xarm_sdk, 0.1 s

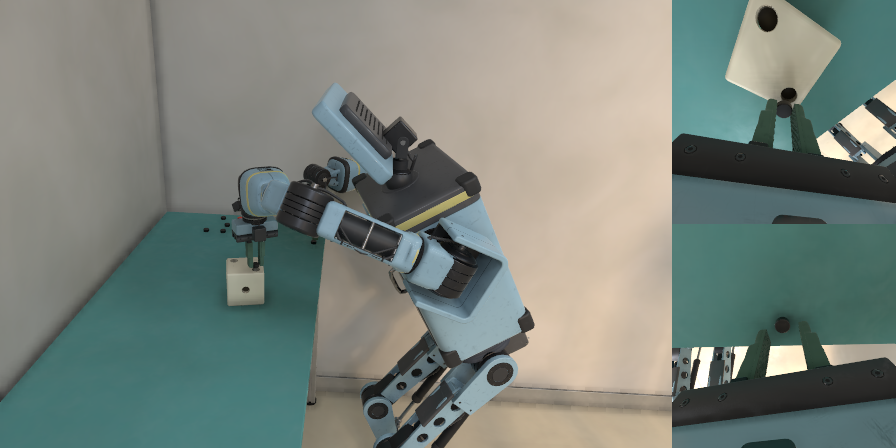R 273 -455 37, 1 0 -100, 3 -100 0, 36. L 475 -71 130, -1 1 -100, -95 -31 0, 18. Base. Camera 477 1219 786, -15 -91 -39, -99 14 5
right.set_servo_cartesian([272.6, -455.4, 36.8, 179.7, -0.7, 1.9])
right.set_gripper_position(277)
left.set_servo_cartesian([474.7, -71.0, 130.0, 179.8, 0.5, -72.0])
left.set_gripper_position(143)
base.move(0.0, 0.0, 0.0)

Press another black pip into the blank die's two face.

right.set_servo_cartesian([272.7, -455.1, 37.0, 179.7, -0.7, 1.9])
left.set_servo_cartesian([472.6, -81.0, 127.0, 179.7, 0.3, -72.0])
left.set_gripper_position(77)
